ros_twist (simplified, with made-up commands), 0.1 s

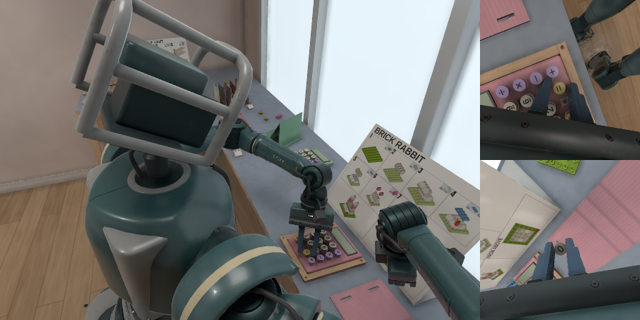R 433 -243 125, 34 -1 -94, -73 -64 -26, 19. L 371 -31 44, -27 -23 -94, -65 76 0, 26. Base. Camera -74 -426 715, 44 71 -55, 84 -54 -3

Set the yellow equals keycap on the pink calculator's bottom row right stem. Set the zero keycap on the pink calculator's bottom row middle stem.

right_twist: {linear: {x: 0.000, y: 0.000, z: 0.000}, angular: {x: 0.00, y: 0.00, z: 0.00}}
right_gripper: {position: 0.013}
left_twist: {linear: {x: 0.000, y: 0.000, z: 0.000}, angular: {x: 0.00, y: 0.00, z: 0.00}}
left_gripper: {position: 0.034}
cmd_vel: {linear: {x: 0.000, y: 0.000}, angular: {z: 0.00}}
